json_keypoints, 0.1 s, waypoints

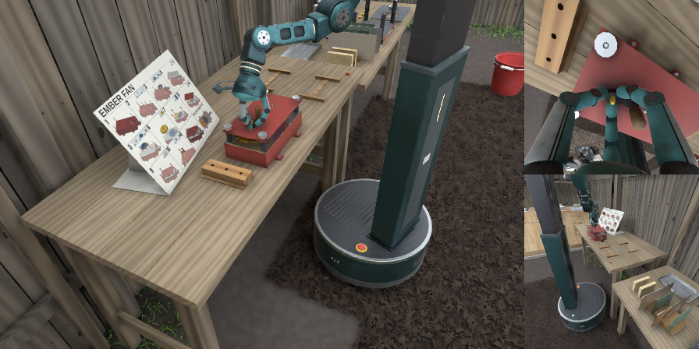R 170 529 937, 1 1 -100, 33 -94 0, 17, tips 0 -16 153, 15 9 153, -15 8 152. Base. Camera -592 1151 1543, 59 -50 -64, -68 -73 -6
{"arm": {"points": [168.8, 528.6, 1057.3, 163.7, 546.6, 937.3, 175.8, 511.9, 937.2], "thumb": [0.0, -15.6, 152.6], "index": [15.2, 8.8, 152.5], "middle": [-14.7, 8.5, 152.3]}, "base": [0.0, 0.0, 0.000]}

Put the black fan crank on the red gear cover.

{"arm": {"points": [169.1, 529.7, 1057.1, 161.2, 554.1, 937.0, 178.2, 505.1, 937.2], "thumb": [0.0, -24.4, 152.5], "index": [21.6, 12.6, 152.5], "middle": [-21.9, 12.2, 152.3]}, "base": [0.1, 0.0, 0.000]}
